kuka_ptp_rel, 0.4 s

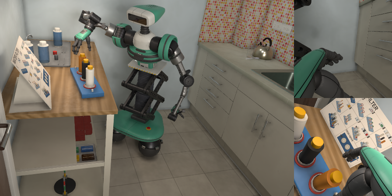R joints 139 47 -100 101 81 -82 61, 594 -174 1022, 1 -3 -100, 99 -13 1, 96, tips 15 -12 123, 23 105 124, 6 104 126, -10 41 66, -21 39 60. L joints -7 35 -39 60 59 -100 -125, -112 350 433, -77 32 -55, 60 63 -48, 96, tips 15 12 123, 21 -106 124, 4 -106 125, -13 -107 122, -28 -104 102. Torso joints 131. Base. Camera 1761 850 1532, -80 -37 -47, -47 88 12

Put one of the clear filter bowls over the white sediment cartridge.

R: PTP_REL {A1 0.34, A2 2.23, A3 -0.37, A4 0.68, A5 -1.49, A6 -1.59, A7 1.85}
R: GRIP(80.7)
R: SET_thumb({thumb_x 0.1, thumb_y 11.5, thumb_z 2.1})
R: SET_index({index_x -0.2, index_y -15.6, index_z 1.0})
R: SET_middle({middle_x -0.3, middle_y -12.5, middle_z 0.0})
L: PTP_REL {A1 -0.04, A2 0.02, A3 0.01, A4 0.07, A5 0.00, A6 0.01, A7 0.05}
